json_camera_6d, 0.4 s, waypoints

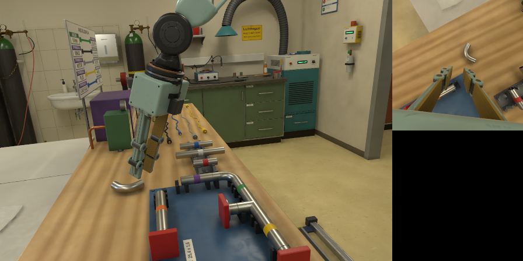R -141 92 712, -27 90 34, 46 -19 87, 37. Base. Camera 394, -6 -96 -29
{"arm": {"position": [-0.141, 0.092, 0.712], "rotation": [-0.846, -0.394, 0.359, 0.458, -0.192, 0.868], "gripper": 0.037}, "base": [0.000, 0.000, 0.000]}

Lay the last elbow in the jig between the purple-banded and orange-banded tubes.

{"arm": {"position": [-0.184, 0.100, 0.784], "rotation": [-0.955, -0.284, -0.085, 0.000, -0.290, 0.957], "gripper": 0.037}, "base": [0.000, 0.000, 0.000]}
